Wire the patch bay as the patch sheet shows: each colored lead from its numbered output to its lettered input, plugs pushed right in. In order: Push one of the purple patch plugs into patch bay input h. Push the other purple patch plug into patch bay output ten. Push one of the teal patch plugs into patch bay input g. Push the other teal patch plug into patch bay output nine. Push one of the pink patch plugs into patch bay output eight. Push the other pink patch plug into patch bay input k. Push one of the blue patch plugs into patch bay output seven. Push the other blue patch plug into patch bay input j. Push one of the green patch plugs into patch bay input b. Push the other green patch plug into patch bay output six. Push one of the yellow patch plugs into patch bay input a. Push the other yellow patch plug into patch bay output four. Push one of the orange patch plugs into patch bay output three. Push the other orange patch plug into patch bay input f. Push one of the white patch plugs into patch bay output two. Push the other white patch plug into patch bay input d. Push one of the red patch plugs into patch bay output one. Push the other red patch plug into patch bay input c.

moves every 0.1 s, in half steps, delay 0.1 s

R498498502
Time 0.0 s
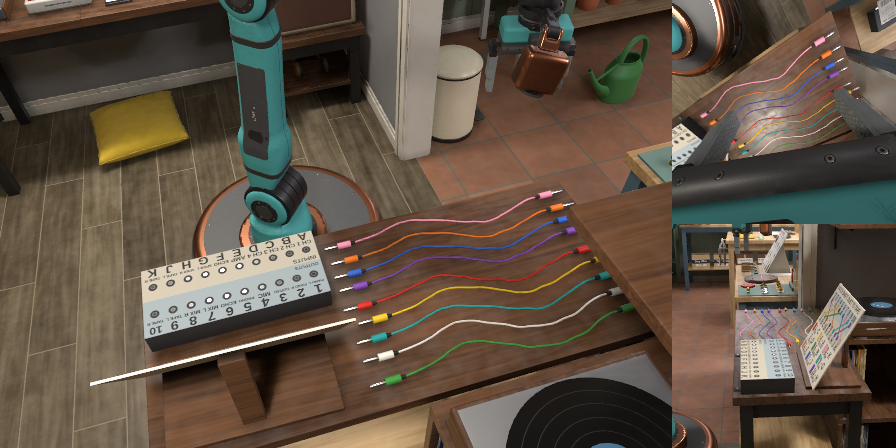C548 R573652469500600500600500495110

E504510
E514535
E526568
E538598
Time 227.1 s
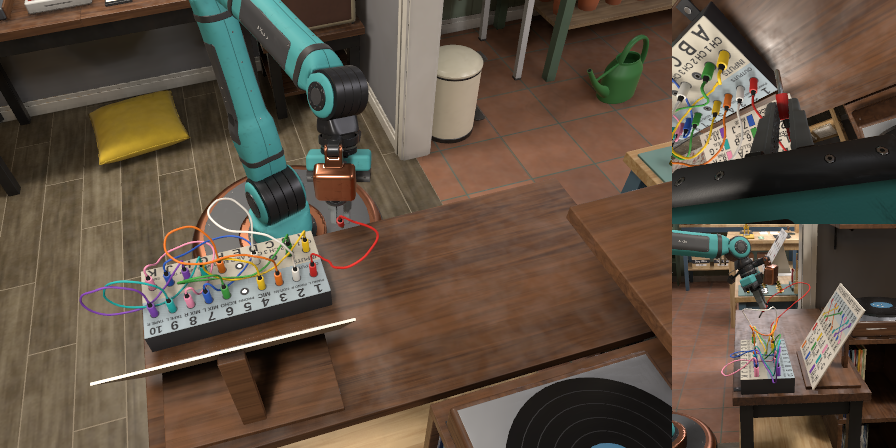C548 R486690425499589455600499496012

R408500506470462498500
R420502505474466498500
R429502505476472497500
R434504505478474496500
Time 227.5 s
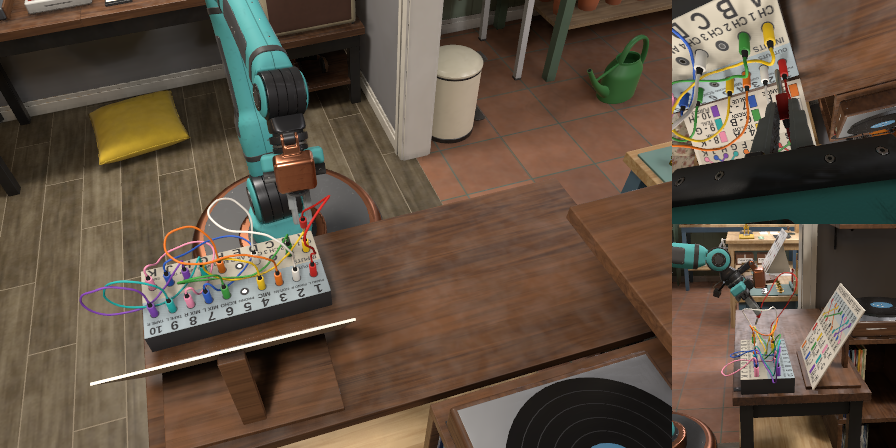C548 R470690426513580441598499520012

R438506505479476495500
R443516504479476494500
R449524503477478493500
R455532501477478492500
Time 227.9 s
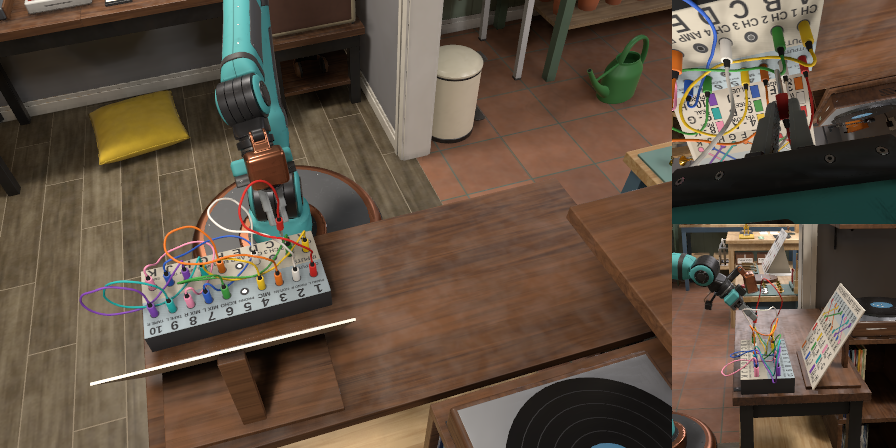C548 R459692427525571434594499535012

R466540499478482491500
R480550500481486494500
R491542500486492496500
hold
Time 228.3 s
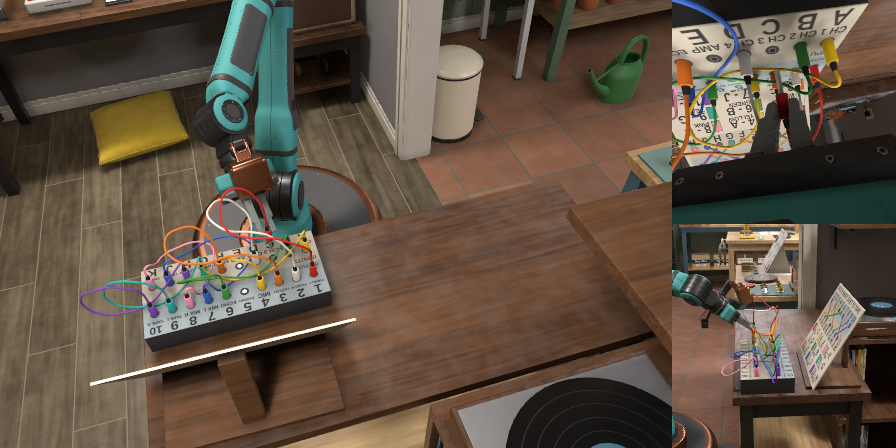C548 R454701427537560429589500545012

hold
hold
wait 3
R501502498
hold
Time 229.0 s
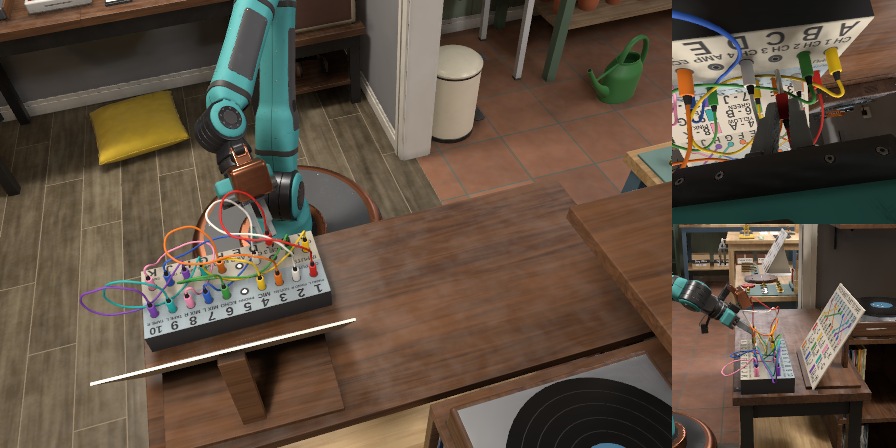C548 R453702427537559428589500546012

hold
R500498500500498500500
hold
hold
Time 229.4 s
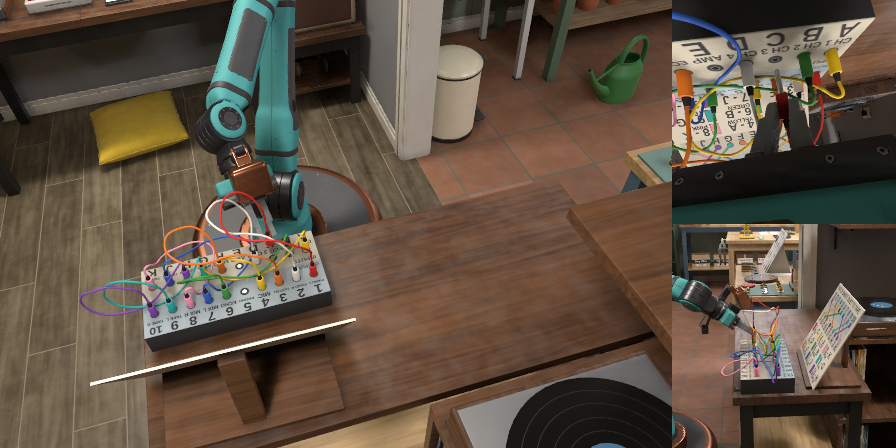C548 R454702427537559429589500546012

R500510500
R500522500
R501526498
R500524500
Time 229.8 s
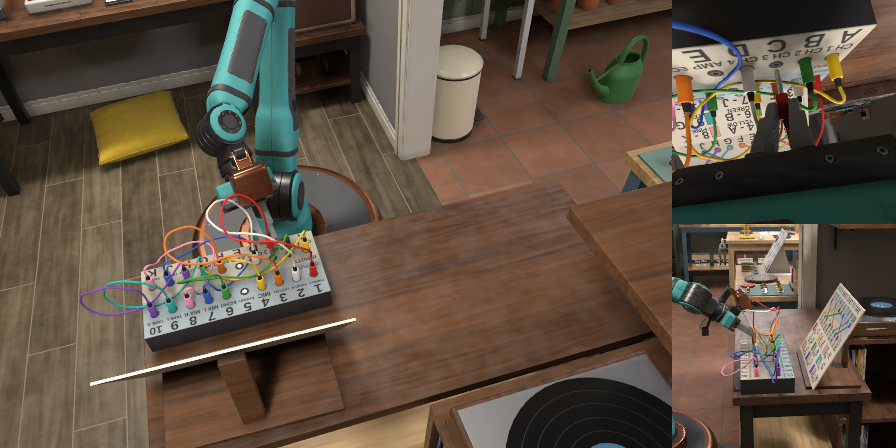C548 R454705427538559429588500547012

R500522500
R500524500
R500522500
R500524500
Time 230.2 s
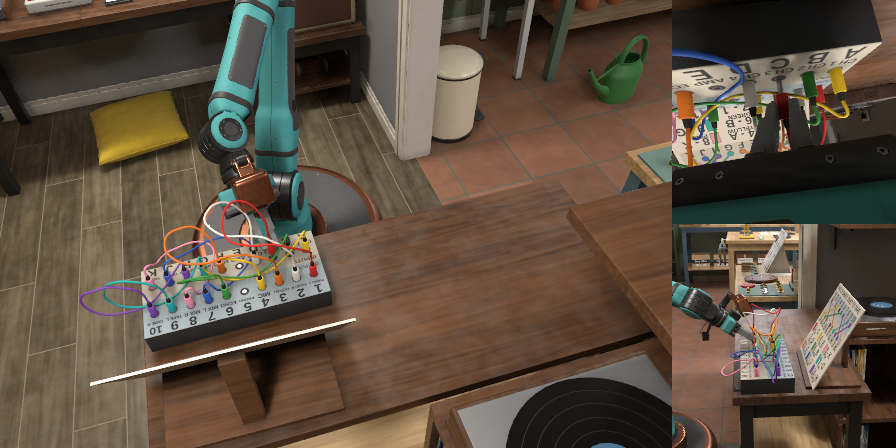C548 R454709427538559428588500547012

R500524500
R500526500
R500532500
R500530500
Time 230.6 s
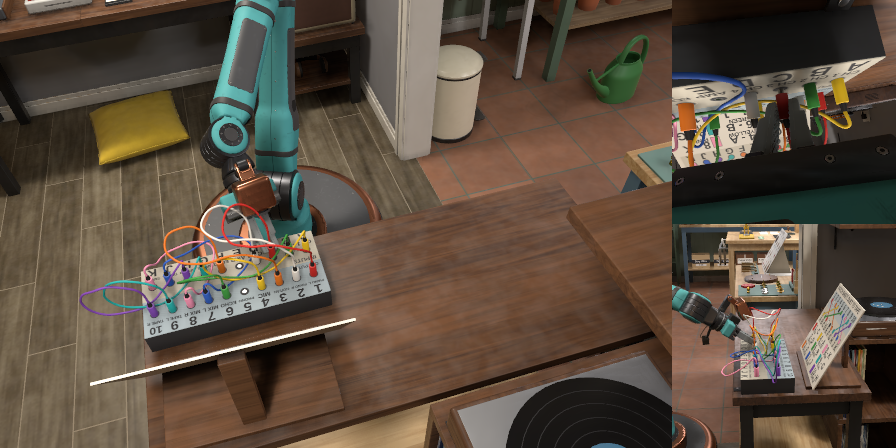C548 R454712427538558428589500546012

R500522500
hold
hold
R500508500
